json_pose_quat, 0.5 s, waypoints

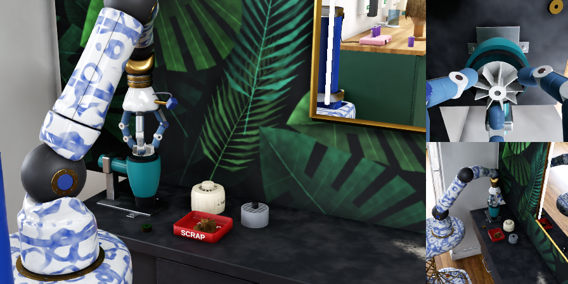R 498 69 1018, 1 -1 -100, -80 60 -1, 47, tips 0 -31 146, 28 16 146, -27 16 146. Base. Camera -781 -666 1481, 88 38 -30, 39 -92 0
{"arm": {"position": [0.498, 0.069, 1.018], "rotation": [0.004, -0.449, 0.893, -0.006], "gripper": 0.047, "thumb": [0.000, -0.031, 0.146], "index": [0.028, 0.016, 0.146], "middle": [-0.027, 0.016, 0.146]}, "base": [0.000, 0.000, 0.000]}

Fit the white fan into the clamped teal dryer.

{"arm": {"position": [0.498, 0.070, 1.004], "gripper": 0.032, "thumb": [0.000, -0.021, 0.143], "index": [0.015, 0.008, 0.142], "middle": [-0.015, 0.009, 0.142]}}
